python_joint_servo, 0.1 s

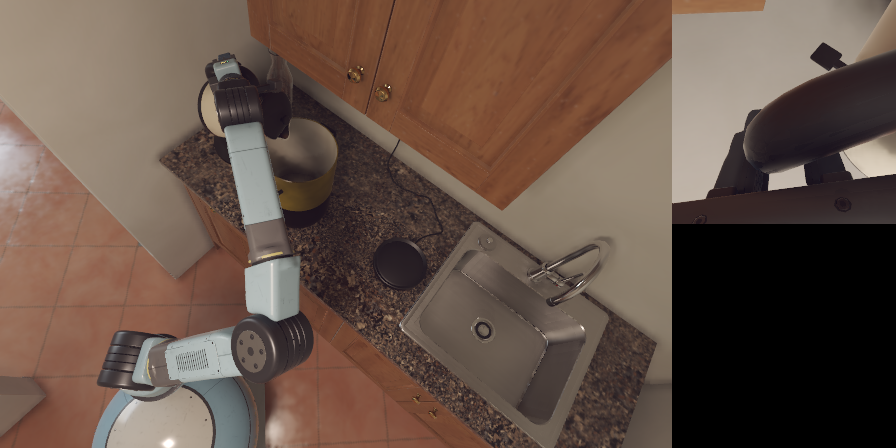R joints -79 -49 -64 95 135 -35 81, 752 -276 500, 92 18 -34, -30 -21 -93, 27. Camera 31 -395 1123, 43 -14 -89, -10 -99 11
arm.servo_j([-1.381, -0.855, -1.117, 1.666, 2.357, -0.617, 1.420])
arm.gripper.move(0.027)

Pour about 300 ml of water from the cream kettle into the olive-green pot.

arm.servo_j([-1.344, -0.899, -1.087, 1.687, 2.381, -0.575, 1.454])
arm.gripper.move(0.000)
